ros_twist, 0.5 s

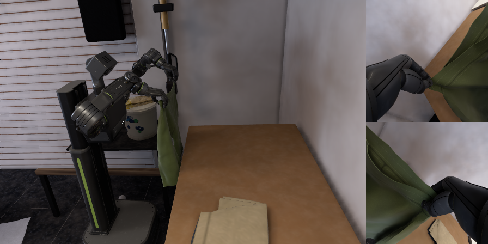R 412 -107 373, 25 8 -97, 92 30 26, 0, tips 15 42 101, 18 53 105, 3 48 104, -10 46 102, -23 48 92. L 412 227 388, 25 -8 -97, -92 30 -26, 0, tips 14 -41 102, 14 -48 106, 4 -41 103, -10 -39 102, -23 -41 92. Base. Camera 736 -1351 888, -16 89 -43, 99 14 -8

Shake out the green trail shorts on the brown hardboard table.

right_twist: {linear: {x: 0.000, y: 0.000, z: 0.000}, angular: {x: 0.00, y: 0.00, z: 0.00}}
right_gripper: {position: 0.000}
right_thumb: {thumb_x: 0.000, thumb_y: 0.000, thumb_z: 0.000}
right_index: {index_x: 0.000, index_y: 0.000, index_z: 0.000}
right_middle: {middle_x: 0.000, middle_y: 0.000, middle_z: 0.000}
right_ring: {ring_x: 0.000, ring_y: 0.000, ring_z: 0.000}
right_little: {little_x: 0.000, little_y: 0.000, little_z: 0.000}
left_twist: {linear: {x: 0.000, y: 0.000, z: 0.000}, angular: {x: 0.00, y: 0.00, z: 0.00}}
left_gripper: {position: 0.000}
left_thumb: {thumb_x: 0.000, thumb_y: 0.000, thumb_z: 0.000}
left_index: {index_x: 0.000, index_y: 0.000, index_z: 0.000}
left_middle: {middle_x: 0.000, middle_y: 0.000, middle_z: 0.000}
left_ring: {ring_x: 0.000, ring_y: 0.000, ring_z: 0.000}
left_little: {little_x: 0.000, little_y: 0.000, little_z: 0.000}
cmd_vel: {linear: {x: 0.000, y: 0.000}, angular: {z: 0.000}}
